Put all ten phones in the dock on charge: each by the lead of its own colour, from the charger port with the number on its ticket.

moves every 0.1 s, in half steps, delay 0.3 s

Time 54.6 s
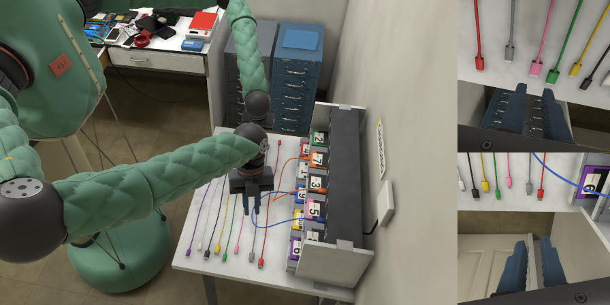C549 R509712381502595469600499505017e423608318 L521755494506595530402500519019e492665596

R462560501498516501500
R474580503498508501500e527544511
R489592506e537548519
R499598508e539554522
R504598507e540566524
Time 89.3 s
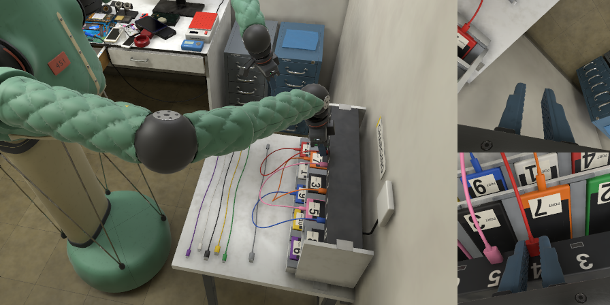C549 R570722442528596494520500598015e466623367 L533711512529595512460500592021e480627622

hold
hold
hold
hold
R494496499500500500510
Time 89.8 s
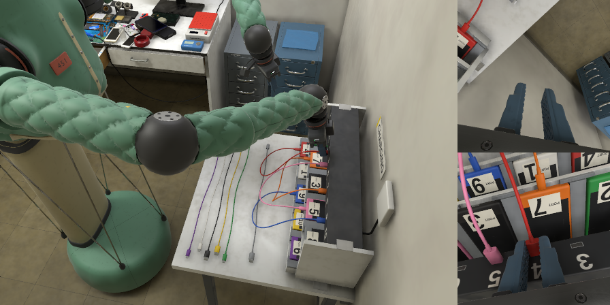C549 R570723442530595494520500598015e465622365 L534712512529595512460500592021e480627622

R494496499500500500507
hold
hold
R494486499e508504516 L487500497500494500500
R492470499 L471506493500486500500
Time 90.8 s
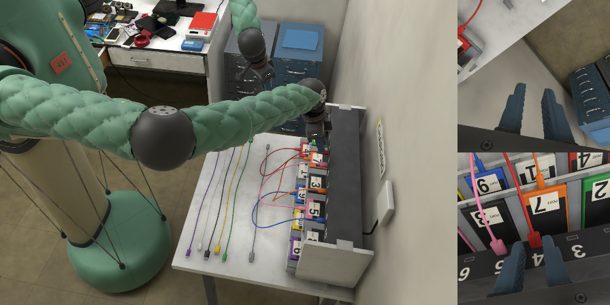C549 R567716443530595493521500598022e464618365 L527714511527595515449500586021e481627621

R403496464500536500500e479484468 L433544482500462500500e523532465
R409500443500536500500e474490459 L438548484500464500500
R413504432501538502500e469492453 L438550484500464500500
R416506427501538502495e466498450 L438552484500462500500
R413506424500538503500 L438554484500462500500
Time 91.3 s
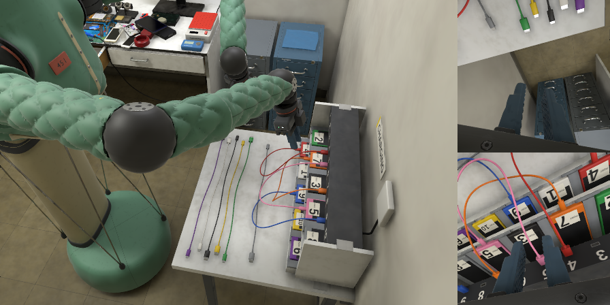C549 R544710439528595485546500589022e458608356 L509725507520595523423500564021e486634614

R416504427498536501500 L442554486500462500500
R415506425498536501500 L443558488500462500500
R415508425500536500500 L453564487500468500500
R416510427501538502500e455512446 L464568488500478500500
R416516430501538502500e458514452 L477564491500488500500
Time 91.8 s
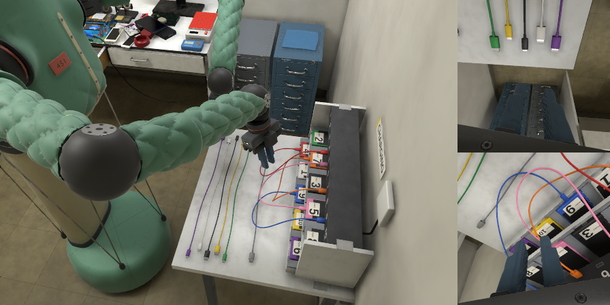C549 R522712420522595477573500568017e446605341 L494740504511595529406500534021e490645607

R416524437498536501500e461516457 L489554493
R415534438498536501500e461528457 L496538498
R416540442500536500500e462528461 L498516501
R417546447500536500500e458556452
R418552451498538501500e456580450
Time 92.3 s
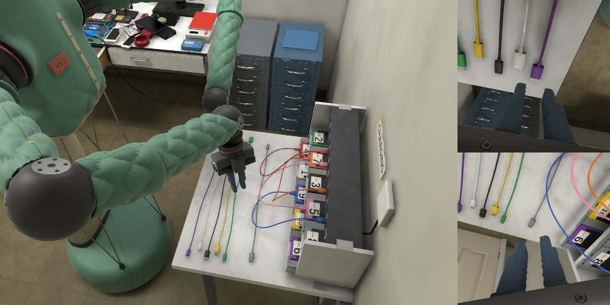C549 R500717402513595472592500540017e432606326 L487757501506595531402500521021e491658602

R418560454498538501500 L497498500
R420562457500536500500
R424562459500536500500e459564466
R425566463500536500500e452580464
R436570467500530500500
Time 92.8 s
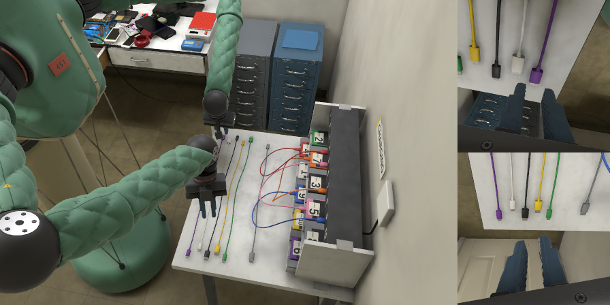C549 R478732389502595469600500507017e418620312 L487758501507595530402500521021e491659602

R451576473500522500500
R473568483500512500500
R488558492
R497538500
R498514501
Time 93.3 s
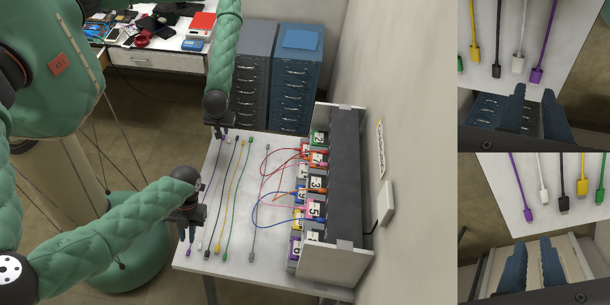C549 R462751380494595470598500480017e406636304 L487758501507595530402500521021e491659602

hold
hold
hold
hold
R500498503
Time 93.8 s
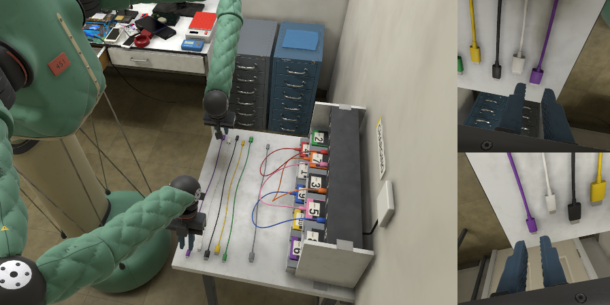C549 R461758379494595470598500480017e406641304 L487758501507595530402500521021e491659601

R502498506 L501500504
R502498506
hold
hold
R497510503 L495504494
R495524504 L491512486
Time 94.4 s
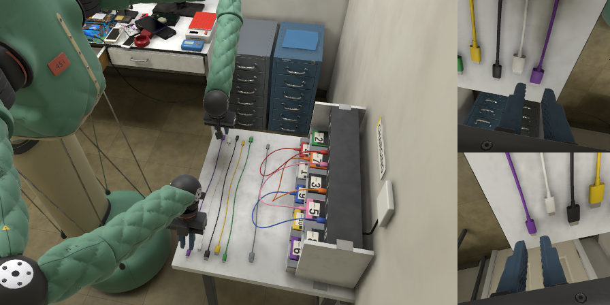C549 R462758380494595470598500480017e407641305 L488758501507595530402500521021e491659602

R495530504e519514510 L489516483
R497526503 L489518483500498500500
R498520501 L491520489
R497514500 L495520497
R498510501 L497518500e505504488
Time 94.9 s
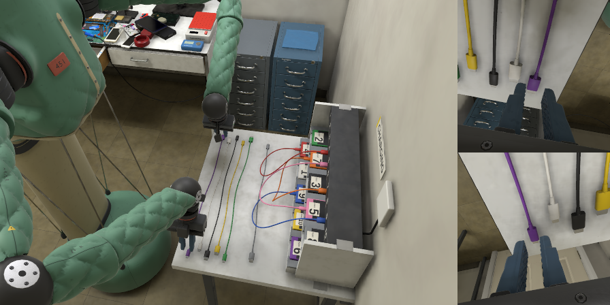C549 R462762380494595470598500480017e409643306 L486760499507595530402500521021e491661599

R497508503 L498516501e504504489
R497504503 L500510500
R498502501 L498506501
L500502503
hold
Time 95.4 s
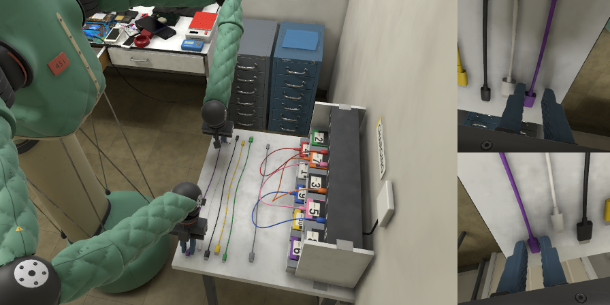C549 R462767380494595470598500480017e410645307 L485766497506595531402500520021e492664596

L501498507
L503498513
L503498516
L501498517
L501496517
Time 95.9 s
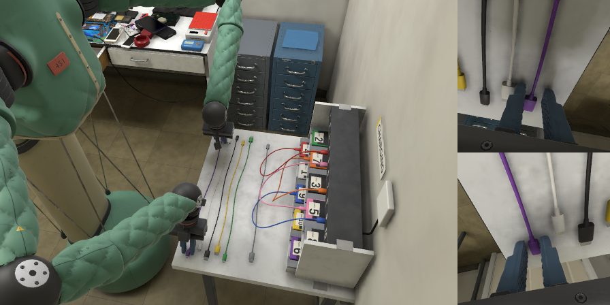C549 R461768380494595470598500480017e410645307 L486767498506595531402500520021e492664596

L500498516
L500500510
hold
L498500501
hold
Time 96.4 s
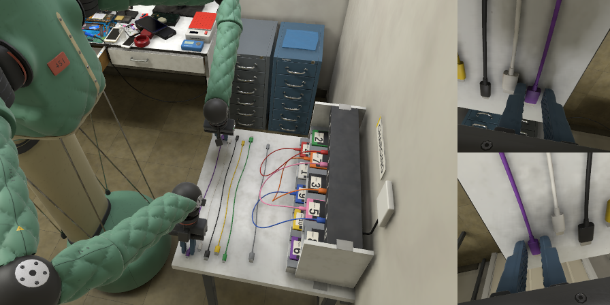C549 R461768380494595470598500480017e410645307 L487767501506595530402500520021e490663600

hold
R500498503500502500483 L498500501500500500479
hold
R498498501500500500500
hold
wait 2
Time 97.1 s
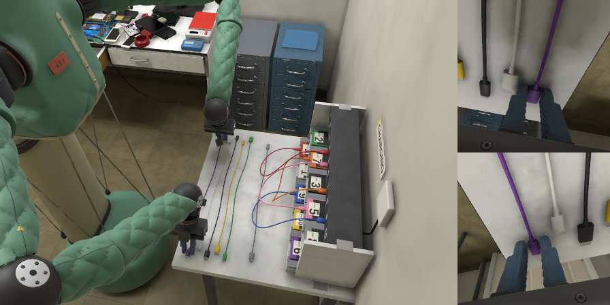C549 R462768380493595470598500479011e410645307 L487767502506595531402500520015e490664600

R498490504500498500500 L497490500500502500500
R499476508500496500500 L496476495500504500500
R502454512500494500500 L500456490500506500500
R506436513500490500500 L500442484500508500500
R513428513500482500500 L502432477500516500500
R519432510500474500500e512458505 L508434472500524500500
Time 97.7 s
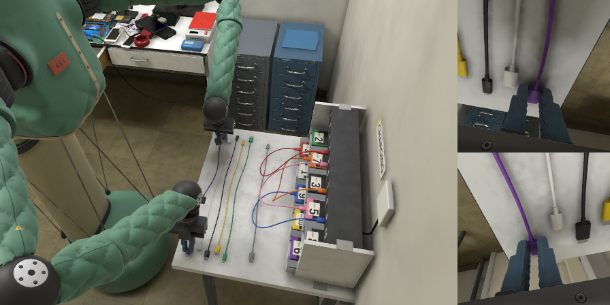C549 R462765381494595470598500481011e410644307 L487764501507595531402500522015e491663600

R525434505500468500500 L514436467500530500500e521456472
R531436503499464498500 L519440466500534500500
R533438502499464498500 L522442464500536500500
R533440502498464501500 L521446462500536500500
R533440502498464501500 L521444462500536500500
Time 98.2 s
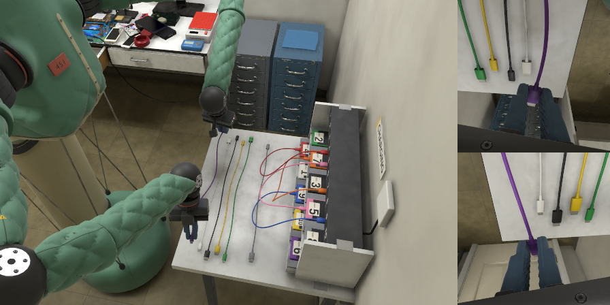C549 R468745383502595470600500507011e409632306 L490746493514595528410500544015e495651595

R535440502500462500500 L521444462500536500500
R538440502500462500500 L522444461498536501500
R540444501500464500500 L525448461497536500500
R544448503500464500500 L528450459499536498500
R548452502499464498500e510472509 L530454457500536500500
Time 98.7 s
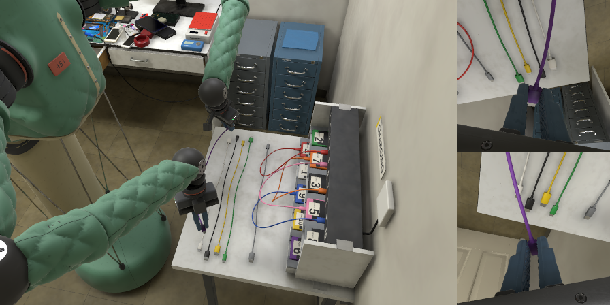C549 R477732383511595471593500537011e407624305 L495733483521595523428500569015e498642590

R554456502499462498500e515472511 L533458452500536500500
R557460502500464500500e513478510 L536462452499536498500
R558466501500464500500e513484510 L536466452499536498500
R562470500502462499500 L539468450500538500500
R561476501500462500500 L542472450500536500500e509480464
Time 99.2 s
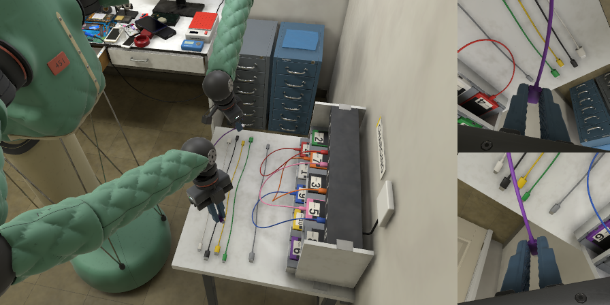C549 R490720382520595476575500566011e406616305 L503722471527595514454500589015e500633584

R562482500499464498500 L540478451500536500500
R564486502499464498500e530494517 L543480451499536498500
R567488502502464499500 L544482450497536500500
R565498503500464500500 L541486453500534500500
R561510501500462500500 L537490457500530500500
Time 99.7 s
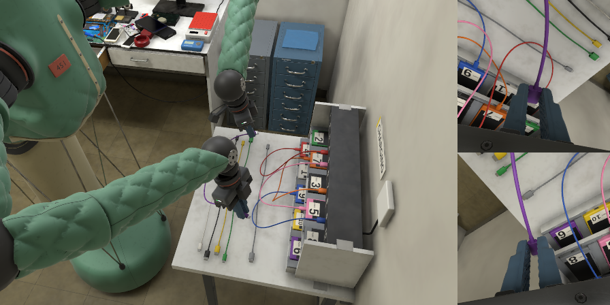C549 R507714382527595485549500587011e408613307 L514715456531595505487499599015e502627576

R557530502499470498500 L531488462499526498500
R551558499500484497500e551534528 L525490471499522498500
R538580499 L516492482499514498500
R525590502 L506494495500506500500
R515598503
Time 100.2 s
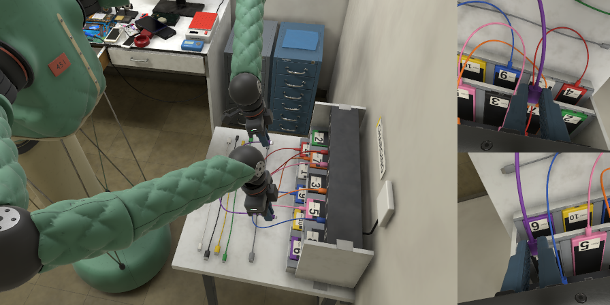C549 R524719381530595494520500598011e415614311 L525712444531595496515500599015e504625569

R511598504 L497496503
R510590502500500500500e543554530
R508578501
R508560501
R504548502
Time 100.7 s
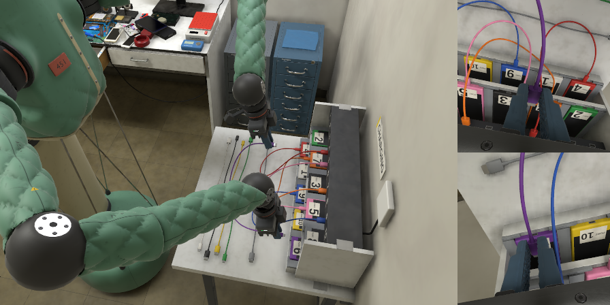C549 R530744381530595494520500598011e425627316 L526712442530595494520500598015e504625567

R504528502
hold
R498498501
hold
hold
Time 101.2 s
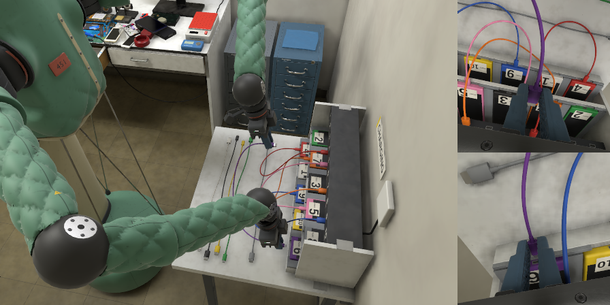C549 R533758381530595494520500598011e430635320 L526712442530595494519500598015e504625567

hold
R503496497
R508496494
R511496494
R509496498
R510496500
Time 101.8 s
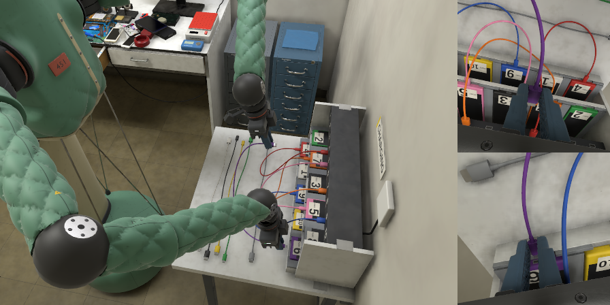C549 R533758380530595494520500598011e430635320 L526712442530595494519500598015e504625567

R511496501
R514496501
R517496499
R520496499
R522496498
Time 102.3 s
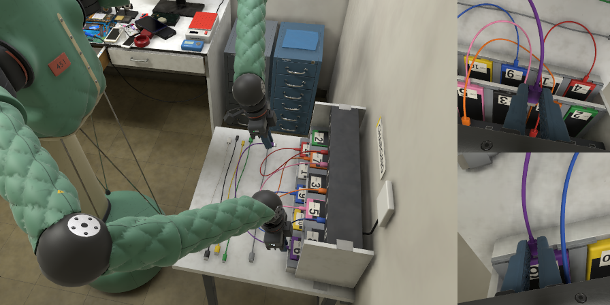C549 R536758379530595494520500598011e431636321 L526712442530595494519500598015e504625567

R519496497
hold
R507496499
R501496502
R497496503
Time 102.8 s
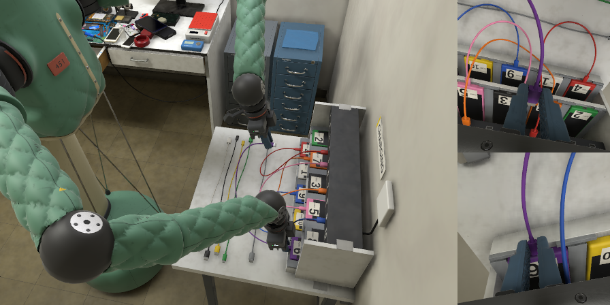C549 R537758379528596495520500598011e433636322 L526712442530595494519500598015e504625567

R494496502
hold
hold
hold
R495496504
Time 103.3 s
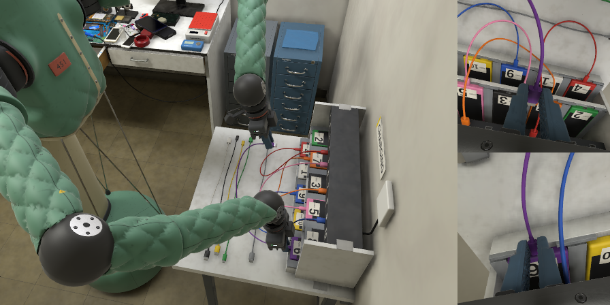C549 R537758379530595494520500598011e432636321 L527712442530595494519500598015e504625567

R493494504
hold
R490494503
hold
hold
R490494503500500503510
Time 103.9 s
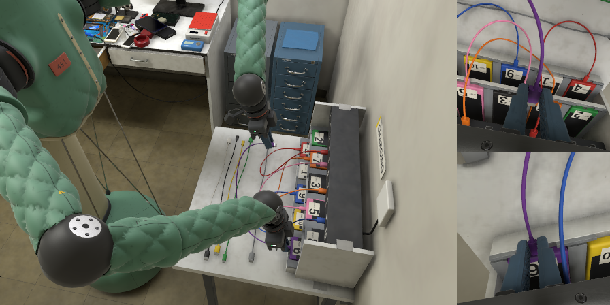C549 R537758379531595494520500598011e431636321 L527712442530595494519500598015e504625567

hold
hold
hold
R498490501
R496478501e512496508
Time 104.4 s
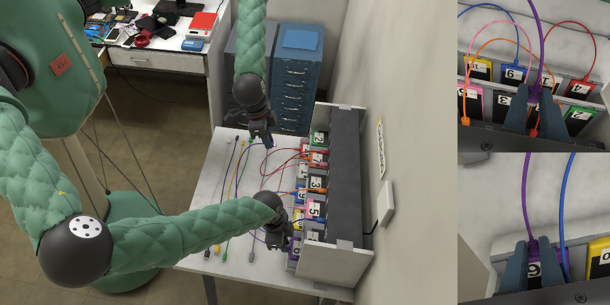C549 R536758379531595494520500598021e431636321 L526712442530595494519500598015e504625568

R490458503e501482502
R484438506e493472495
R478422505
R477404506
R474398506 L502494499
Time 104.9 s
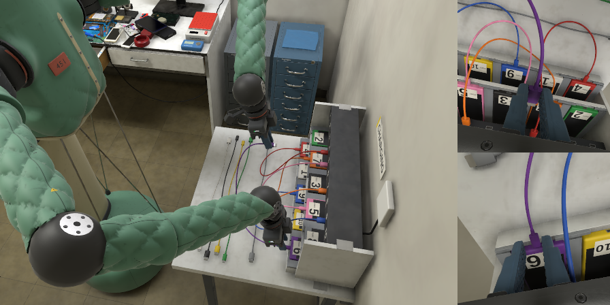C549 R534752379530595494520500598021e430632320 L527712442530595494519500598015e504625567

R475396508e482458491 L515496487
R474402503e480456491 L530496473
R466406497500502500500 L546498459
R457424489500508500500 L556496451
R455444483500522500500 L566494442
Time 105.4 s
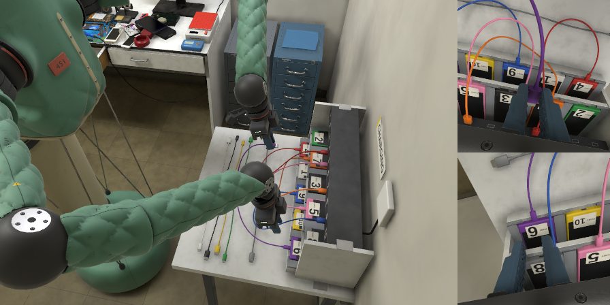C549 R528727380530595494520500598021e422620314 L529712440530595494520500598015e504625566

R456470482498532501500 L571498441
R458486480498536501500 L572510446
R458490478500538500500e492498496 L571522454
R457494476500538500500 L560534469
R458496478500536500500 L546538483
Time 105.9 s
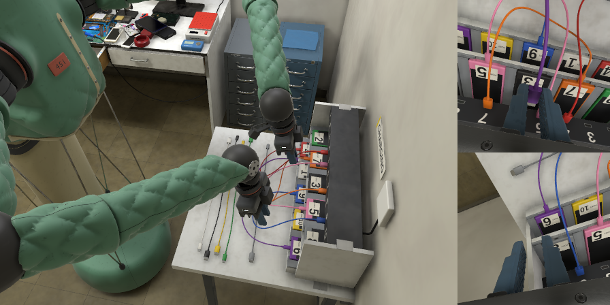C549 R518712376529595489536500593021e411612309 L545712425530595495519499598015e506627551

R459496479498534501500 L535534495
R465496483498528501500 L520524499
R470496486500524500500
R478496489500518500500
R488496495500510500500
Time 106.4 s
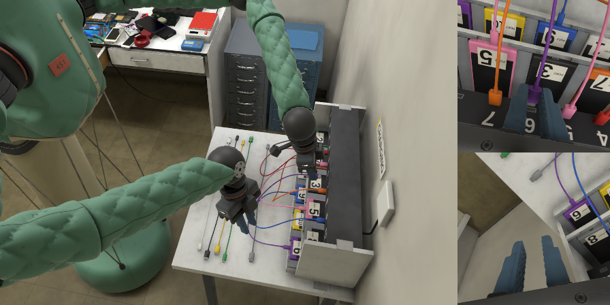C549 R507712370524595480565500576021e404612305 L559721418530595495519499598015e506635540

L500498503
L500498503
hold
hold
hold
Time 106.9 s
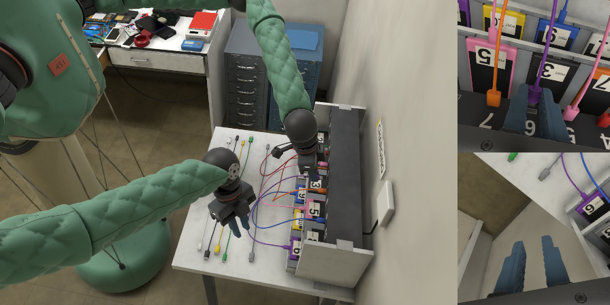C549 R504712367521595478573500569021e401612304 L560722418530595494519500598015e506636539

R500496503 L495494504
hold
hold
R500498503
hold
hold
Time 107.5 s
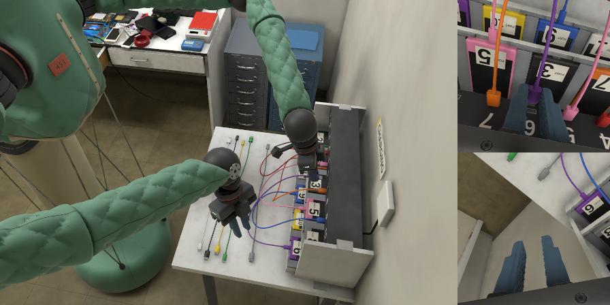C549 R504712367521595478572500569021e402612304 L559722418530595494519500598015e506636539

L503498503
L509498505
L512498505
L511496504
L511496501
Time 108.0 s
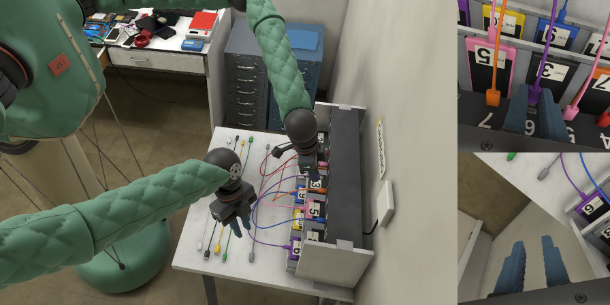C549 R504712367521595478572500569021e402612304 L560722418530595494519500598015e506636539

L511496501
L513498500
L517496499
L520496499
L520498499
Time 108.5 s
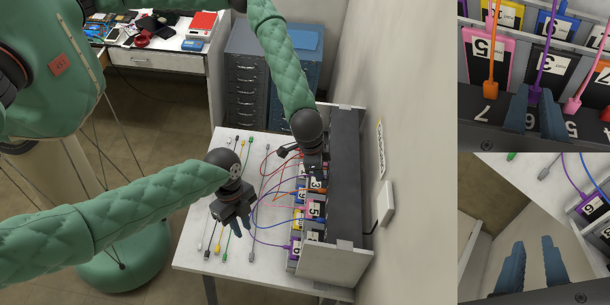C549 R504712367521595478572500569021e402612304 L564722418530595494520500598015e506636538

hold
hold
L510498500
R500498503 L504498502
L500498503
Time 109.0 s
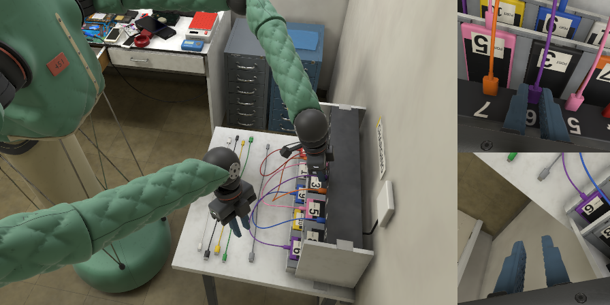C549 R504712367521595478572500569021e402612304 L565722418528596495520499598015e506637536

L495498504497500497500
hold
L494496502
hold
hold
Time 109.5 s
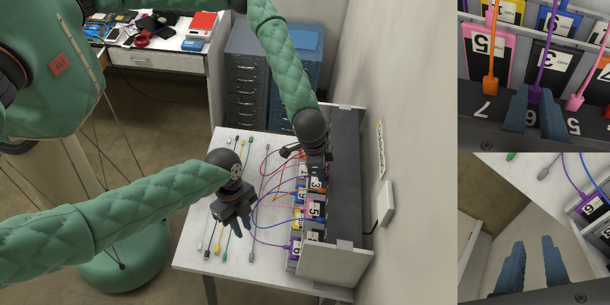C549 R504712367521595478572500569021e402612304 L565722418530595494520500598015e506637537

L494496502500500500510
L494496502500500500507
hold
hold
L498492504
L495476504
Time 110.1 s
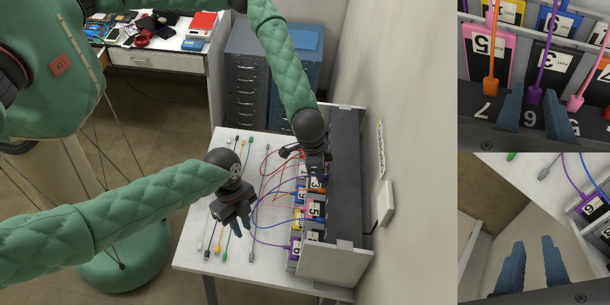C549 R504712367521595478572500569021e402612304 L565722418531595494519500598025e506636538

R498496501500502500500 L490458503
R500496500500510500500 L477446506500494500500
R500496500500520500500 L463448512500486500500
R500498500500526500500e532502517 L447464518500476500500
R500500497500532500500 L437480524500468500500
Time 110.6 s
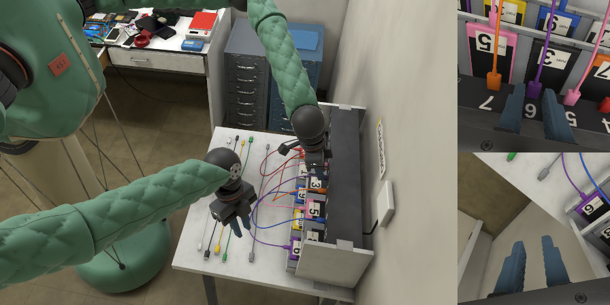C549 R504712367521595478573500569021e402612304 L564718418531595494520500598022e506634539

R502502496500536500500 L436490535500464500500e499490506
R502504496500536500500 L444494549501462502500
R500504497498536501500 L459494563500462503500
R499504498498536501500 L472496570498464501495
R499502498499536498500 L480498576500464500500
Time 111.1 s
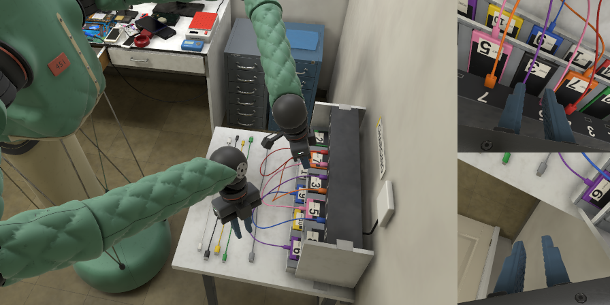C549 R505713366514595473589500545021e407612307 L549710425531595502493500600022e506626546

R497504500499538498500e530506517 L481500578500462500500
R497506500500538500500 L481498578500462500500
R497504500500536500500 L482498575501464502500
R497504500500536500500 L482500575501464502500
R499514498500534500500 L482500575500462500500
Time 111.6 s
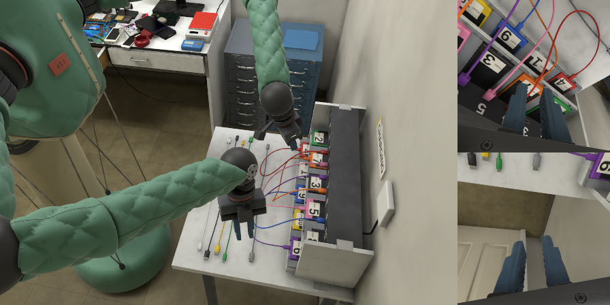C549 R505714365505595469599500516021e410613309 L543710441529595511463501593017e505626557

R503536495500526500500 L483500577500462500500e492506543
R505562493500514500500 L483500577500462500500e493504535
R506584492 L482500575501464502500
R505596493 L483500577501462502500
R503598495e539554522 L483500574500464500500
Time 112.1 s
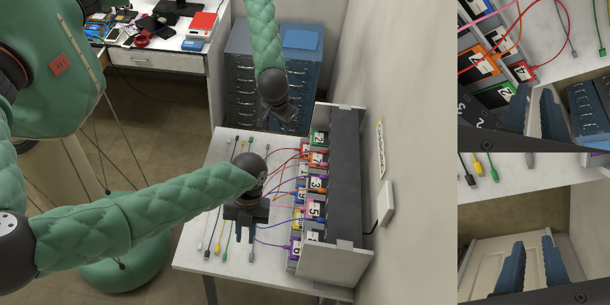C549 R506719364495595470599500485021e415616310 L539711461523595520433501575017e503626571

R502598493e538552523 L482498575500464500500
R503596495499500498500 L480500573500464500500
R502596499 L482506575500462500500e485512544
R506580513 L483514571500462500500
R506562526 L485530567501466502500
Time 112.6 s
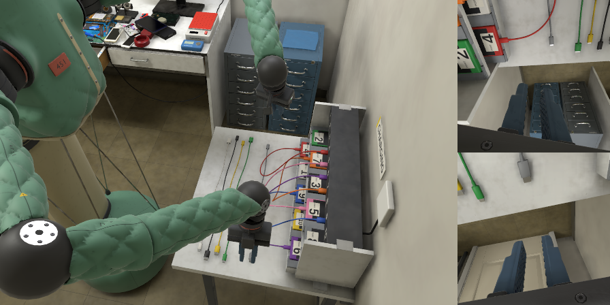C549 R507745361494595470599500483021e421628313 L535711481515595527412500548017e499626586

R506534539 L489554561501478502500
R508506540 L494572552500488500500
R503494526 L498588535
L502598522e507552484
L505600509e511548475
